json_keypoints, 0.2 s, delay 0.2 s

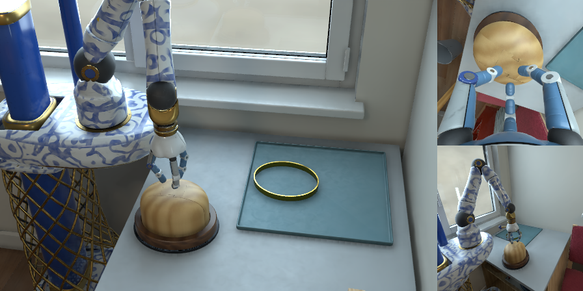R 302 -170 171, 3 -1 -100, 100 0 3, 32, tips 0 -24 147, 21 12 147, -20 12 147. Base. Camera 663 -1321 1112, -16 80 -57, 98 18 -2
{"arm": {"points": [297.9, -168.8, 290.8, 275.7, -170.2, 170.0, 327.5, -170.1, 171.7], "thumb": [0.0, -23.9, 147.0], "index": [20.8, 12.3, 146.7], "middle": [-20.5, 11.8, 146.6]}, "base": [0.0, 0.0, 0.000]}

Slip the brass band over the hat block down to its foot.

{"arm": {"points": [297.9, -168.7, 290.7, 220.6, -170.4, 168.3, 382.6, -169.8, 173.3], "thumb": [0.0, -103.6, 132.1], "index": [89.3, 52.2, 133.9], "middle": [-89.4, 52.1, 133.7]}}
